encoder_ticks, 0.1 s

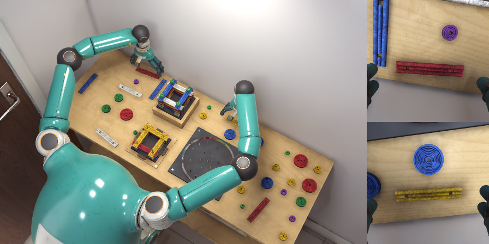R joints 121 65 -80 73 100 -92 -52, 626 -259 67, 1 0 -100, 6 100 1, 126, tips 0 -74 145, 12 73 147, -12 72 147. L joints 134 58 -104 68 -67 82 132, 646 223 65, 3 1 -100, -15 99 1, 126, tips 0 72 146, 12 -71 147, -12 -71 146. Torso joints 341. Base. Camera -192 -554 1612, 39 27 -88, 54 -84 -2
3421,2787,1141,2875,3187,997,1459,126,0,-74,145,12,73,147,-12,72,147,3574,2709,869,2818,1284,2977,3554,126,0,72,146,12,-71,147,-12,-71,146,341,0,0,2048

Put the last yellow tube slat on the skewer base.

3418,2784,1141,2871,3185,1000,1455,126,0,-75,145,12,72,147,-12,72,147,3573,2709,869,2818,1284,2976,3554,125,0,71,146,12,-70,147,-12,-71,146,341,0,0,2048
